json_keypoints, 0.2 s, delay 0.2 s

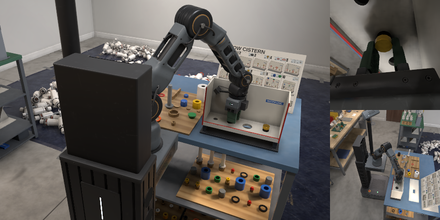R 383 -286 81, 0 0 -100, 96 -27 0, 27. Base. Camera -730 -365 701, 83 29 -48, 35 -94 3
{"arm": {"points": [382.8, -286.0, 201.4, 360.6, -279.5, 81.3, 405.6, -292.3, 81.5]}, "base": [0.0, 0.0, 0.000]}

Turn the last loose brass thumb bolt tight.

{"arm": {"points": [378.2, -283.2, 201.3, 370.8, -276.9, 81.3, 386.2, -289.7, 81.3]}}
